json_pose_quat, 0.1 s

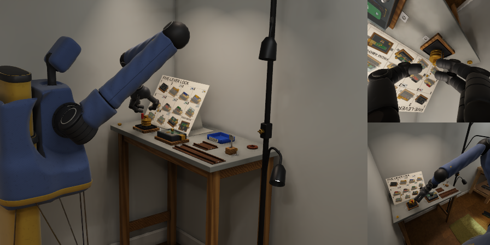R 637 143 995, 49 33 -81, -67 73 -11, 27, tips 0 -25 159, 15 24 160, -15 24 160. Base. Camera -838 -2288 1658, 56 79 -25, 82 -58 1
{"arm": {"position": [0.637, 0.143, 0.995], "rotation": [0.305, -0.362, 0.879, 0.062], "gripper": 0.027, "thumb": [0.000, -0.025, 0.159], "index": [0.015, 0.024, 0.160], "middle": [-0.015, 0.024, 0.160]}, "base": [0.000, 0.000, 0.000]}

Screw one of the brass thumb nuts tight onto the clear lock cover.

{"arm": {"position": [0.633, 0.162, 0.999], "rotation": [0.295, -0.381, 0.874, 0.057], "thumb": [0.000, -0.026, 0.159], "index": [0.015, 0.025, 0.160], "middle": [-0.015, 0.025, 0.160]}}
